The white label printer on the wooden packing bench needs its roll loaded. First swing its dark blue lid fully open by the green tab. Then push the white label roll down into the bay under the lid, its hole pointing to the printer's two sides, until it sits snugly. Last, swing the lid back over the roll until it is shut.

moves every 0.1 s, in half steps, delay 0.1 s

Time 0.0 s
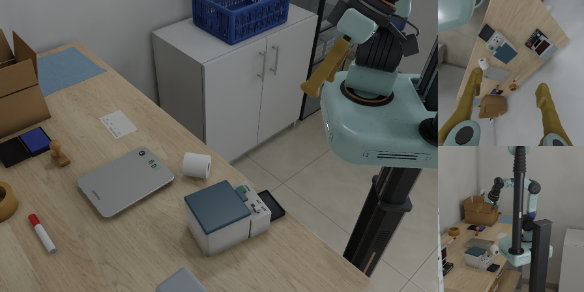C543 R536593387458590491454470417100e582546438

hold
R500494500
R500480500e500482500
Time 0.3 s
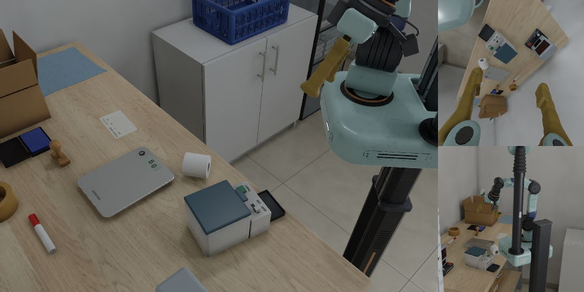C543 R536593387458590491454470417100e582546438

R500464500e500464500
R500456500e500456500
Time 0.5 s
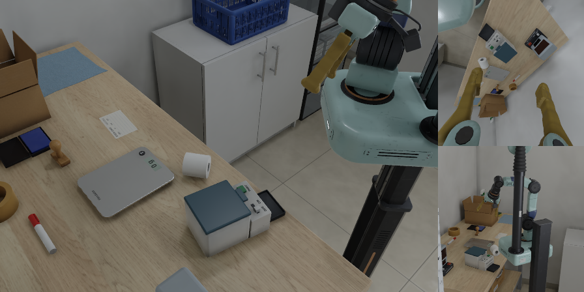C543 R536589387458590491454470416100e582543438

R501456502e500458500
R501462502e500458500
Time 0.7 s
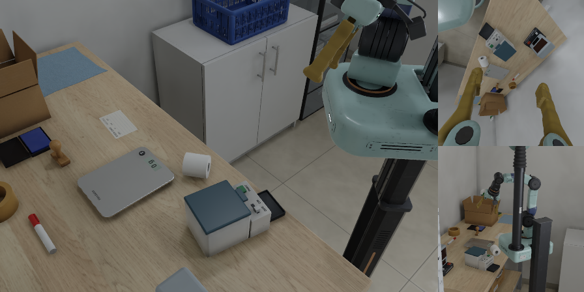C543 R537584387458590491454470416100e582538438

R500474500e501466502
hold
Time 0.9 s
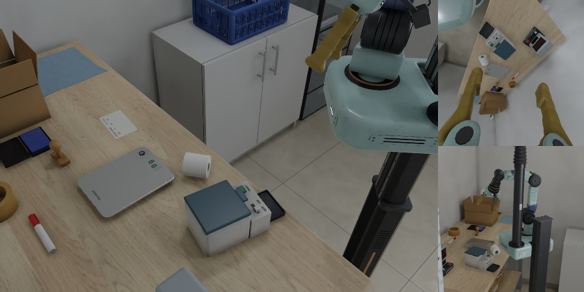C543 R537581387458590491454470417100e582534438

hold
hold
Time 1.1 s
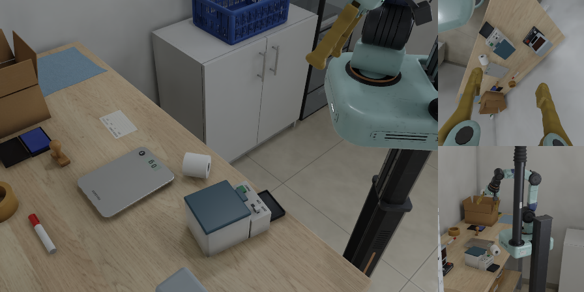C543 R537581387458590491454470417100e582534438

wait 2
R500502500
R497508497498502499500
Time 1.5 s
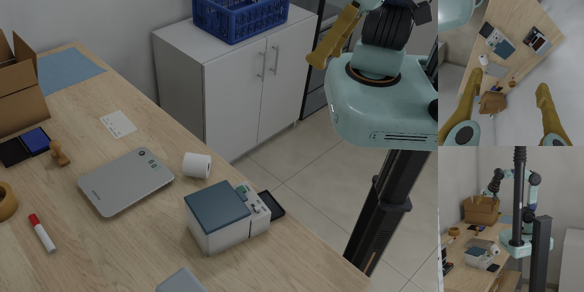C543 R537581387458590491454470417100e582534438

R490518486495508497500
R483530476491514496500
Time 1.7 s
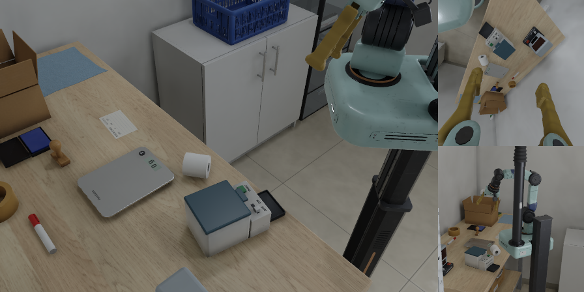C543 R536582386458590490453469418100e582534437

R475546469486520493500
R470562465483526490500
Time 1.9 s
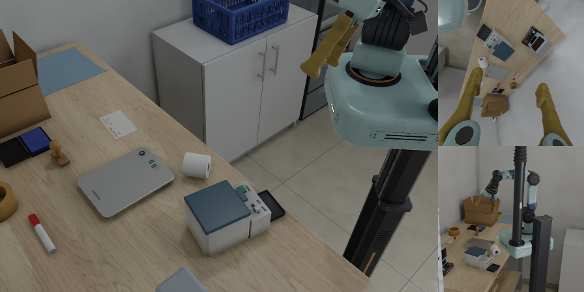C543 R534586383459591489447467422100e580533434

R465576462478532489500
R463588464474540486500
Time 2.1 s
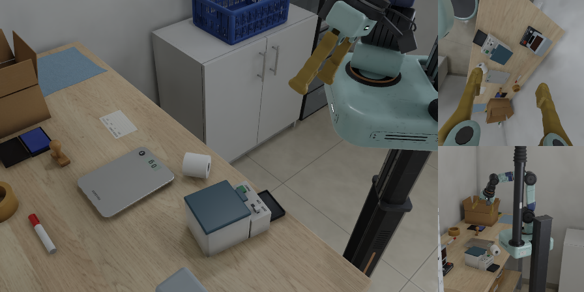C543 R530594379462592488438465430100e577533429

R461600471471546483500
R460608482469554484500
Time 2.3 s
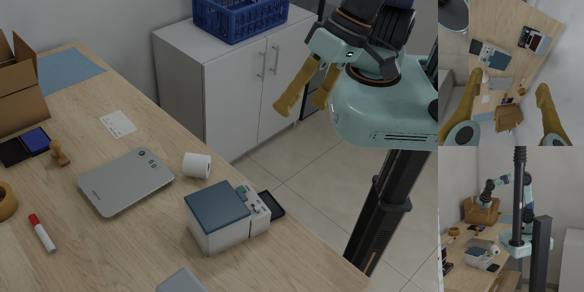C543 R526604375465592485426463445100e573534423

R461612492466560482500
R464612504464566481500
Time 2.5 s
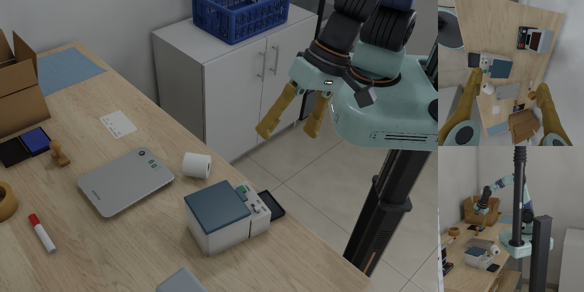C543 R522616373468593481414463466100e567537417

R466610520462570481500
R472606533464572483500
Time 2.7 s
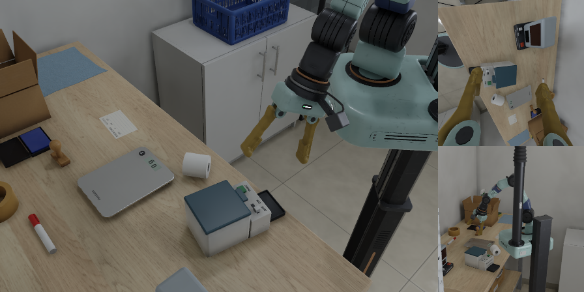C543 R518629374470592477406467493100e560540413

R477598544467574486500
R481586553470574488500
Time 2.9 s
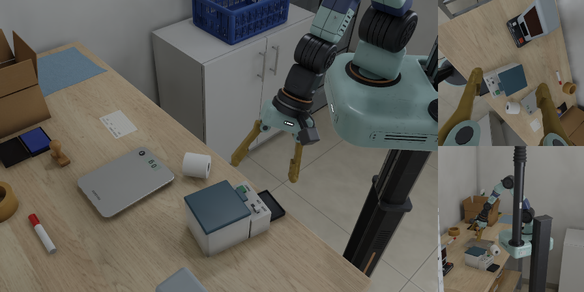C543 R515640377469591474406474523100e553545410

R487574558472570489500
R493562558475564492500
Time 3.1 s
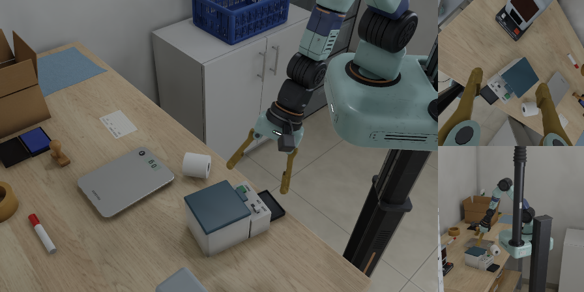C543 R513649383466590472415483550100e547550410

R497552557479558493500
R500540552482550496500
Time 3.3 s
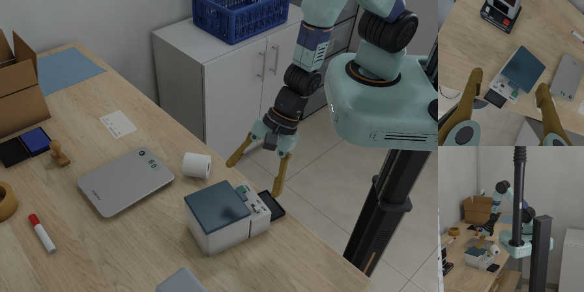C543 R513656389462588472428491569100e542554410

R503530543487540497500
R505520532491530498500
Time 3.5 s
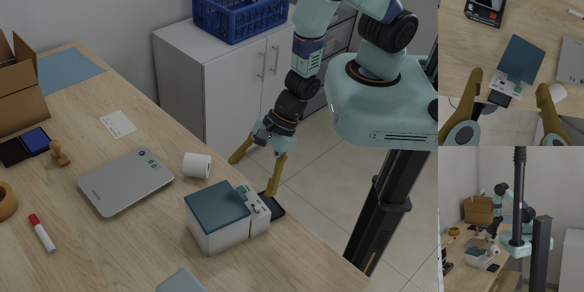C543 R513660394459587474442497581100e538558411

R503512520496518499500
R501506510498508501500
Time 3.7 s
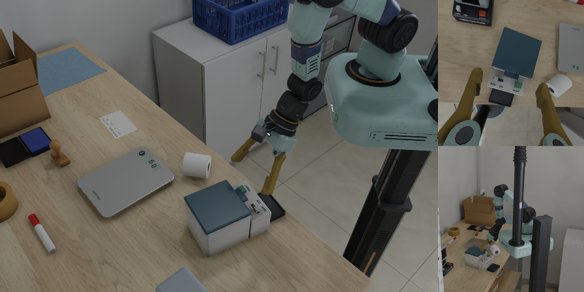C543 R513662397457587475450500586100e537560411

hold
hold
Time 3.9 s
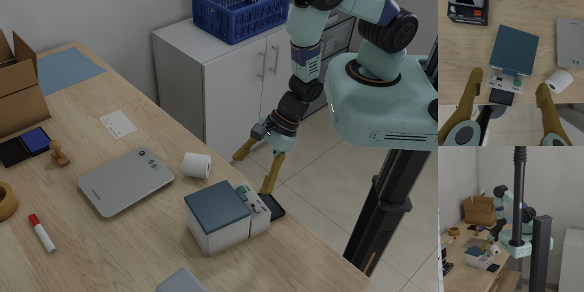C543 R513662398456586475451500587100e537560411

hold
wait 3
R500512500495500505460
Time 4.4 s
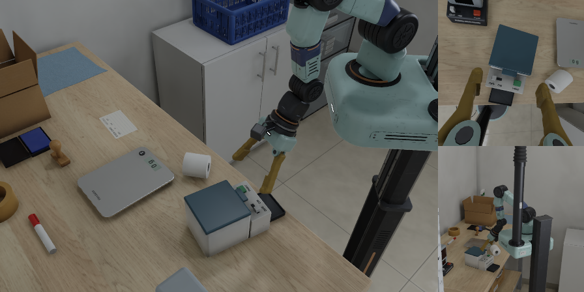C543 R513662398456586476451500587100e537560411

R500526500492500515460
R497538497489500522460
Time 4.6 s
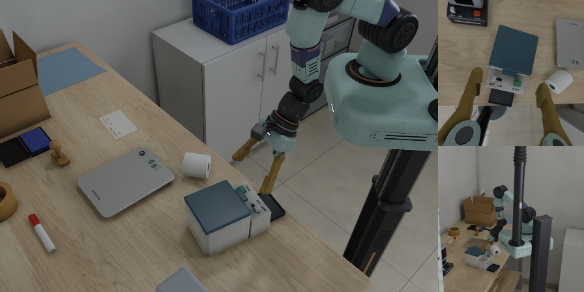C543 R513664398453584474451500587100e534565410

R495544495488500524500
R492540494487500522467
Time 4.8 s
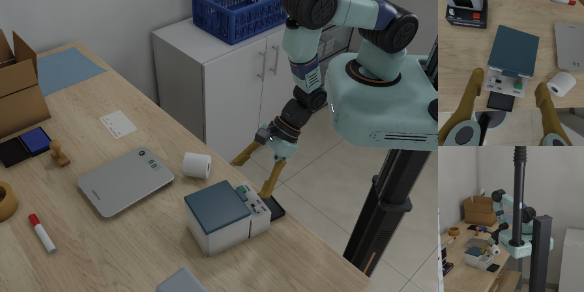C543 R513668397446579470451500587076e531576409

R490530494489500520500
R488520495493500512500
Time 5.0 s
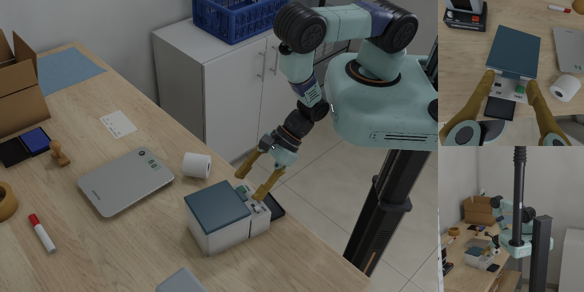C543 R512673397440573467451500587060e530584408

R488514495497500505500
R490508494499500502500
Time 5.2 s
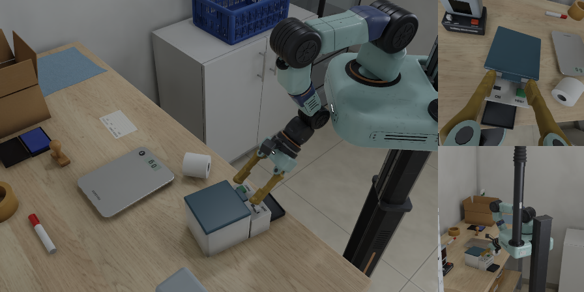C543 R510675396438570465451500587055e529587408

R495506495
R498502499
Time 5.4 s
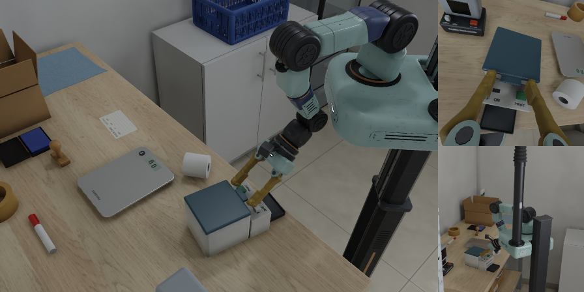C543 R509676396437569465451500587055e530587408

hold
hold
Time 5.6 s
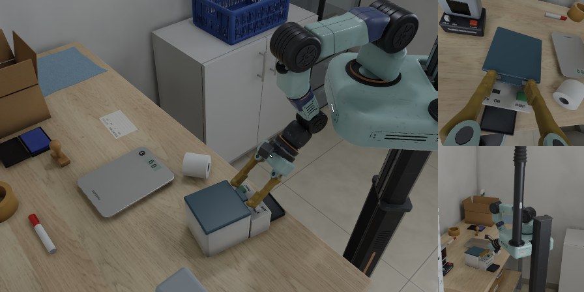C543 R509676396437569465451500587055e530587408

R498500499500500500476
hold
hold
